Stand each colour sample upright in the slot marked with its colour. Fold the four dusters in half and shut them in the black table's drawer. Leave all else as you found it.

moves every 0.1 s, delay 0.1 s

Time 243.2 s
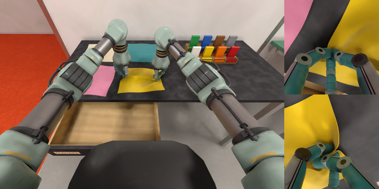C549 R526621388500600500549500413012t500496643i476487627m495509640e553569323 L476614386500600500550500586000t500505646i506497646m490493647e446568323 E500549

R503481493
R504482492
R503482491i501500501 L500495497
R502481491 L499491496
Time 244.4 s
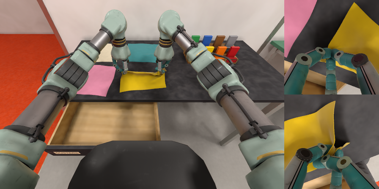C549 R528605383500600500549500413011t500498643i476486627m504511638e561564323 L476604383500600500550500586000t500505646i506497646m490493647e443564324 E500549

R501480491 L499480491
R501480492e508483501 L500479491e494483500
R501480491e508482501 L500480490e492482500
R500480491 L500480490e495483502
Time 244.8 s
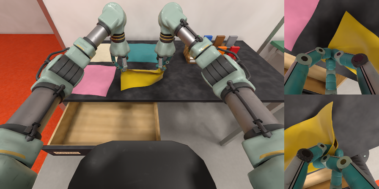C549 R528598380500600500549500413011t500498643i476486627m504511638e564561323 L476598381500600500550500586000t500505646i506497646m490493647e440561324 E500549

R501479491 L500480491e495486499
R500480492 L499480492e498485501
R500481492 L499481492e496483501
R500483493 L500483492e497486500
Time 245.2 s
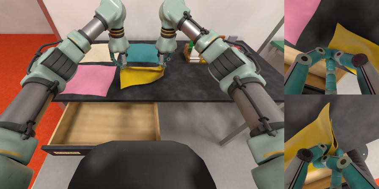C549 R528593378500600500550500413011t500498643i476486627m504511638e567555324 L476593379500600500550500586000t500505646i506497646m490493647e437555324 E500549

R501486494e498493501 L500486493e499488500
R501489495 L500489495
R501493496m508482489e501490500 Le503496500
Rt500516488 L500496497
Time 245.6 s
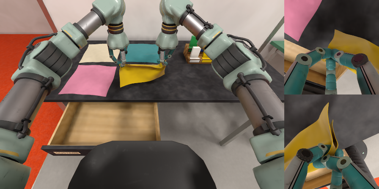C549 R528588377500600500549500413011t500499643i476487627m504511638e568552323 L476588377500600500550500586000t500505646i506497646m490493647e435550324 E500549

hold
hold
hold
Rt500516489m507482490
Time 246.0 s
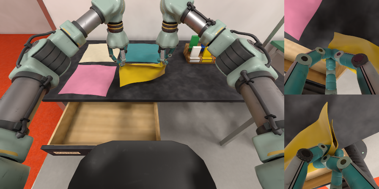C549 R528587376500600500549500413011t500499643i476487627m505511638e570549323 L476587377500600500550500586000t500505646i506497646m490493647e434549324 E500549

hold
hold
R499499499 L500498499
hold
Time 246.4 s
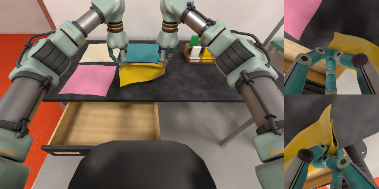C549 R528587376500600500549500413011t500499643i476486627m505511637e570549323 L476587377500600500550500586000t500505646i506497646m490493647e434549324 E500549

hold
hold
hold
hold
